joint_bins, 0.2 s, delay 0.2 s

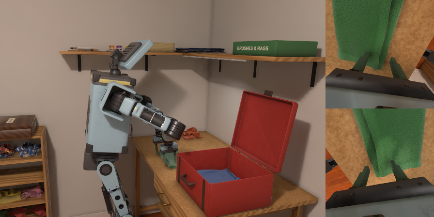R joints 72 28 -103 106 -126 75 -1, 351 -94 36, 11 -1 -99, 99 -2 11, 60. L joints 73 28 -105 107 54 -72 -2, 348 96 36, 11 -1 -99, -99 1 -11, 60. Torso joints 518. Base. Camera -195 -1768 767, 27 94 -21, 96 -28 2

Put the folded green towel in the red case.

126 127 127 125 126 126 127 139 126 127 127 125 126 130 127 140 128 128 128 128
